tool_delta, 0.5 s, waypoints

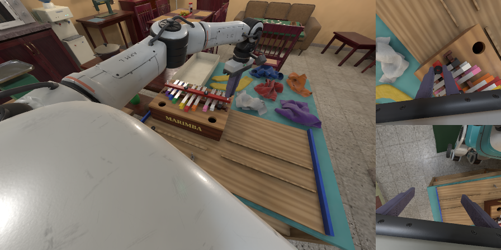R 393 84 -114, 0 100 0, -74 0 67, 128. L 208 390 508, 1 100 0, -80 1 -60, 23. Base. Head 42 52. Camera 581, 0 78 62, 100 0 0

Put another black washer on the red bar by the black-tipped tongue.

R500500500 L497500505500500500477 B500500500 E499500
